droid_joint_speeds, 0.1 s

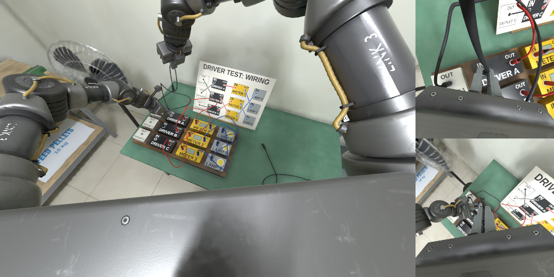R joints 117 -10 -123 70 -44 12 -29, 670 84 379, 44 24 -87, 47 -88 0, 3. L joints 81 26 -121 67 -22 10 84, 676 176 94, 30 -45 -84, -83 -55 0, 12. Torso joints 871. Base. Camera 118 -5 729, 48 -5 -87, -9 -100 0

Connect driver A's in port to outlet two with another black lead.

[0.00, 0.00, 0.00, 0.01, 0.00, 0.00, 0.00, 1.00, -0.06, -0.02, 0.00, -0.06, 0.03, 0.01, -0.03, 1.00, 0.000, 0.000, 0.000, 0.00]
